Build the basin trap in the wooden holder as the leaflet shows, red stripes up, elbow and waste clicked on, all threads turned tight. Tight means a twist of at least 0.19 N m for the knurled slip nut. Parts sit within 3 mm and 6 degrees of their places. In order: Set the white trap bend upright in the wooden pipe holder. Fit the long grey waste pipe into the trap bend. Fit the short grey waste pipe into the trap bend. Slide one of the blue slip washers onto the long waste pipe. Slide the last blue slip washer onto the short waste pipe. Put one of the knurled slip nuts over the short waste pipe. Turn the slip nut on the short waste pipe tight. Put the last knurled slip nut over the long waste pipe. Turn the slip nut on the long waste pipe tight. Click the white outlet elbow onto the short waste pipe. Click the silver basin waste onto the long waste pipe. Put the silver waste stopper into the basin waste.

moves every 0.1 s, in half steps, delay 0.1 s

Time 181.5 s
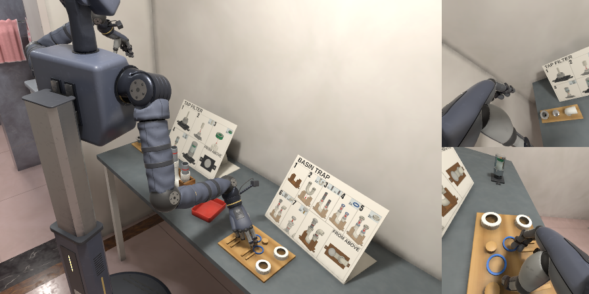C529 R535740500527596506522500402054t515512625i524581625m507581626r490541566l479539560e460670468 L389613652500600500451500413096t515512623i521394624m504394625r487393622l472396602e306603626

R528500514495500529500
R525502513493500528500
R521502511495500524500
R516502511498500517500
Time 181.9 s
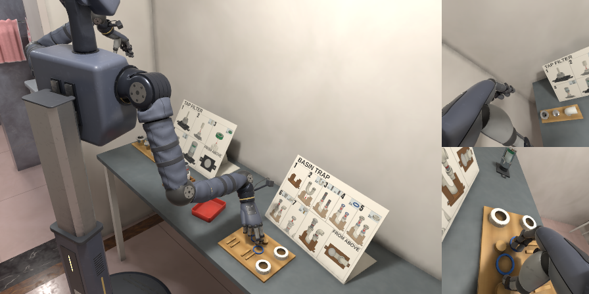C529 R540740503504600501522500402052t514514624i524581625m507581626r490541566l479539560e473670478 L389613652500600500451500413096t515512623i521394624m504394625r487393622l472396602e306603626

R509506506499500508500t502498500
R503512500
R497516500
R497522500t502497500
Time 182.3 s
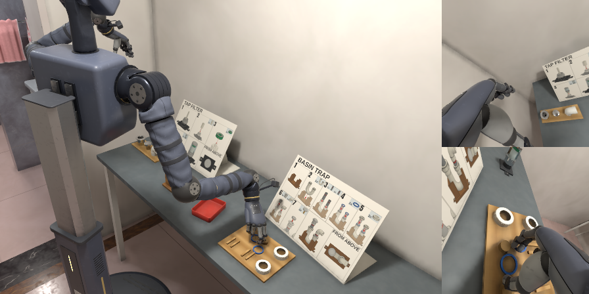C529 R542741504500600501522501402052t514514624i524581625m507581626r490541566l479539560e476670480 L389613652500600500451500413096t515512623i521394624m504394625r487393622l472396602e306603626

R497526500t503497501
R497530500
R497532500t504496501
R496534498
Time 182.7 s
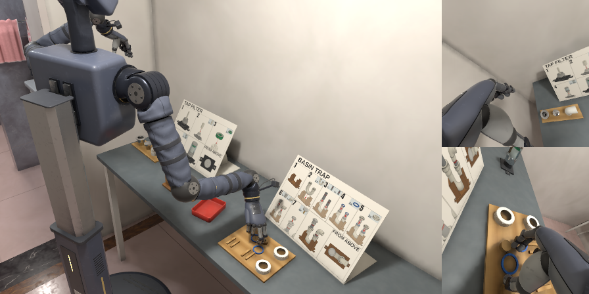C529 R542741504500600503522502402052t513514623i524581625m507581626r490541566l479539560e476669480 L388613652501600500451501413096t515512623i521394624m504394625r487393622l472396602e306603626

Rt506495502
Rt506495502i500501500
Rt507495502
hold
